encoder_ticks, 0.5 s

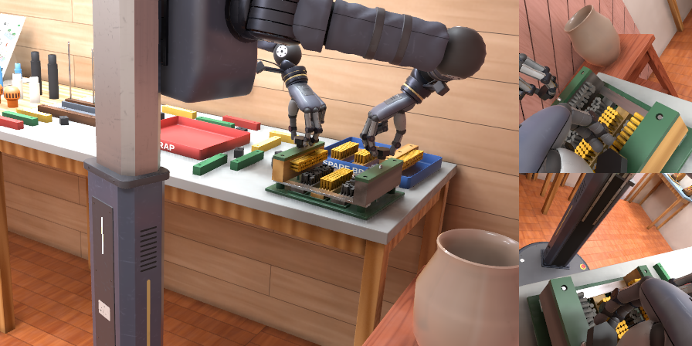R joints 78 50 -94 91 118 -85 -106, 439 -228 142, 1 0 -100, -79 62 0, 27, tips 15 25 124, 24 66 125, 7 68 125, -10 43 56, -22 41 51. L joints 91 28 -117 109 102 -30 -32, 393 -10 124, 0 0 -100, 16 99 0, 46, tips 15 -16 125, 24 -77 125, 6 -78 125, -10 -40 66, -22 -39 60. Torso joints 739. Base. Camera -775 -1063 561, 66 68 -32, 73 -68 6
2932,2619,978,3079,3391,1079,838,27,15,25,124,24,66,125,7,68,125,-10,43,56,-22,41,51,3082,2365,712,3285,3211,1705,1689,46,15,-16,125,24,-77,125,6,-78,125,-10,-40,66,-22,-39,60,739,0,0,2048

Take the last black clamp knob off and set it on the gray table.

2932,2619,978,3080,3391,1079,839,11,16,37,121,23,62,124,7,61,123,-10,43,56,-21,41,51,3089,2364,704,3291,3195,1715,1710,15,15,-24,124,24,-72,125,6,-72,124,-10,-40,65,-21,-39,60,739,0,0,2048
